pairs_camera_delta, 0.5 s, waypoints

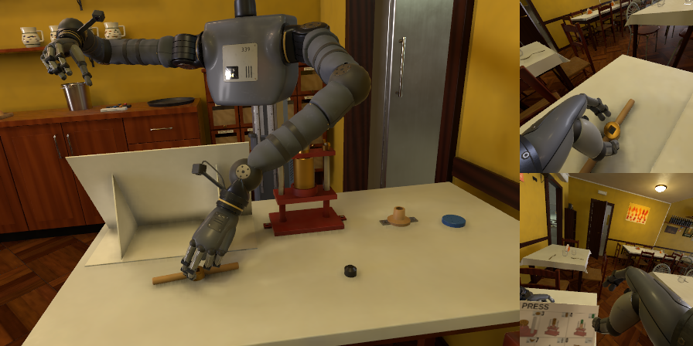R -451 -238 869, 47 88 -12, -25 0 -97, 59, tips 15 10 124, 24 84 125, 6 84 125, -10 40 66, -22 39 60. L -137 199 773, -30 83 48, 34 -38 86, 46, tips 15 -16 124, 24 -77 125, 6 -77 125, -10 -40 66, -22 -40 59. Camera 465, -6 -94 -33

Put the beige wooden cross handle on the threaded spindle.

R: position x=+0 y=+0 z=+0 rotation rx=+0.0 ry=+0.1 rz=+0.0 grip=-1 thumb thumb_x=+0 thumb_y=+0 thumb_z=+0 index index_x=+0 index_y=+0 index_z=+0 middle middle_x=+0 middle_y=+0 middle_z=+0 ring ring_x=+0 ring_y=+0 ring_z=+0 little little_x=+0 little_y=+0 little_z=+0 | L: position x=-1 y=+16 z=+6 rotation rx=-0.1 ry=+0.0 rz=+0.1 grip=-18 thumb thumb_x=+0 thumb_y=-9 thumb_z=+0 index index_x=+0 index_y=+11 index_z=+0 middle middle_x=+0 middle_y=+10 middle_z=+0 ring ring_x=+0 ring_y=+0 ring_z=+0 little little_x=+0 little_y=+0 little_z=+0
